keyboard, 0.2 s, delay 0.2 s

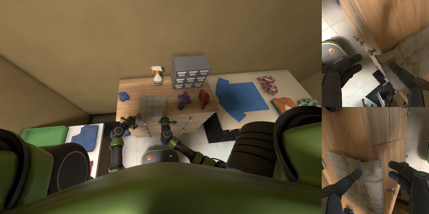R 26 835 320, -3 84 54, 4 54 -84, 54, tips 0 -36 145, 12 35 146, -12 35 146. L -189 830 294, 20 91 37, 44 -42 79, 54, tips 0 36 146, 12 -35 147, -12 -35 147. Base. Camera 1015, 0 89 46, 100 0 0

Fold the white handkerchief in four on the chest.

R> a1 w5 L> w5 x1 B -5 0 0.0
